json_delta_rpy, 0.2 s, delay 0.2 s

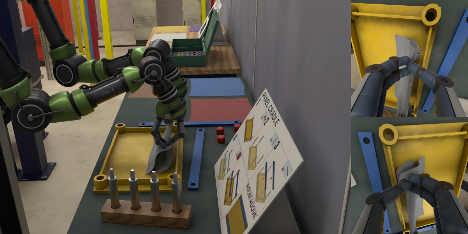R 551 -88 106, -18 -1 -98, -98 -3 18, 0, tips 0 -5 142, 12 7 144, -12 6 144. L 546 99 106, -19 0 -98, 98 2 -19, 0, tips 0 6 142, 12 -8 144, -12 -4 144. Base. Camera 667 -1168 668, -7 91 -40, 100 6 -4

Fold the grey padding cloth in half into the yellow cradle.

{"right": {"position": {"x": 0.0, "y": 0.4, "z": 10.7}, "rotation": {"roll": -0.2, "pitch": -2.9, "yaw": 0.0}}, "left": {"position": {"x": 0.6, "y": 0.1, "z": 10.2}, "rotation": {"roll": 0.1, "pitch": -3.3, "yaw": 0.0}}}
